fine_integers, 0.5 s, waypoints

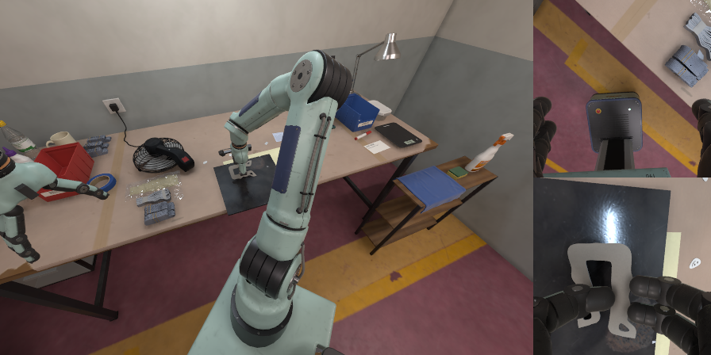R 393 -631 54, 21 -21 -95, 64 -71 30, 13, tips 0 -19 159, 15 17 160, -15 17 160. L 565 -97 267, 0 0 -100, 0 -100 0, 152, tips 0 92 177, 15 -91 178, -15 -91 178. Camera 2 -73 705, 28 -61 -74, -91 -41 0
39307,-63137,5385,26689,10265,1828,1279,0,-1873,15855,1517,1653,15985,-1517,1660,15979,56466,-9658,26730,-31408,-2,14,15230,0,9205,17655,1517,-9064,17799,-1517,-9064,17799

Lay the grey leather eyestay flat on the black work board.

40205,-63234,10164,20666,13085,5280,1225,0,-1870,15886,1517,1627,15980,-1517,1645,15979,56486,-9670,26719,-31415,-1,-2,15230,0,9205,17655,1517,-9065,17799,-1517,-9065,17799
